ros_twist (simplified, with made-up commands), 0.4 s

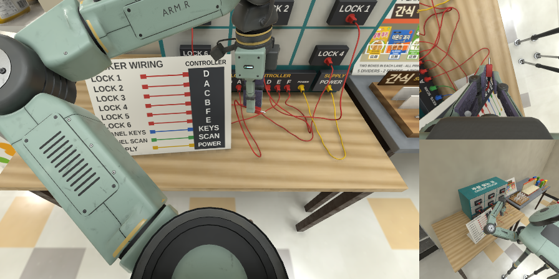R 581 -103 238, -5 -15 -99, -95 31 1, 12. Base. Head 0 53. Camera 230 0 561, 60 0 -80, 0 -100 0

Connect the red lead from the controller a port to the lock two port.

twist: {linear: {x: 0.119, y: -0.076, z: 0.041}, angular: {x: 0.01, y: -0.17, z: 0.62}}
gripper: {position: 0.000}
cmd_vel: {linear: {x: 0.000, y: 0.000}, angular: {z: 0.000}}
head: {pan: 0.00, tilt: 0.00}
